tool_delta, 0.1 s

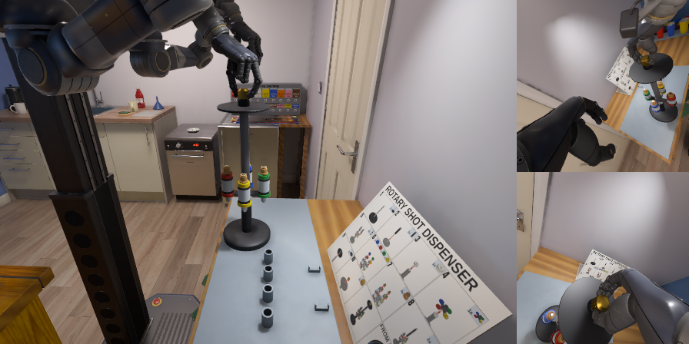R -39 91 702, 0 100 0, 93 0 -37, 24, tips 15 27 124, 24 65 125, 6 67 125, -10 43 56, -22 42 51. L -42 33 952, 0 100 0, -80 0 60, 44, tips 15 -17 124, 23 -76 125, 7 -76 125, -10 -40 66, -22 -39 60. Base. Camera 565, 0 42 91, 100 0 0

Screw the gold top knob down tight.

R499500500500500500497t499500500i500499500m500501500r500500500l501499501 L500500500500500500501t500500500i500500500m500500500r500500500l500500500 B500500500
